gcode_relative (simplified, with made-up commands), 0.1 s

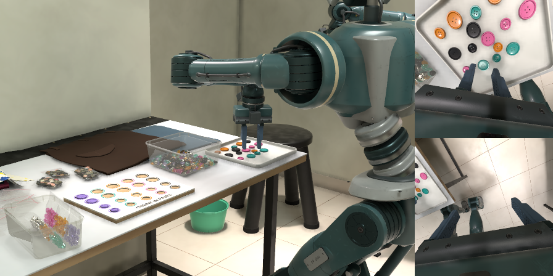R 352 -298 221, 0 0 -100, -5 -100 0, 110. L 390 40 43, 0 0 -100, -55 -83 0, 35. Base. Camera -876 1333 602, 72 -63 -29, -66 -75 1

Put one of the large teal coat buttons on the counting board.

T2 G91 G1 X0.2 Y0.2 Z-3.9
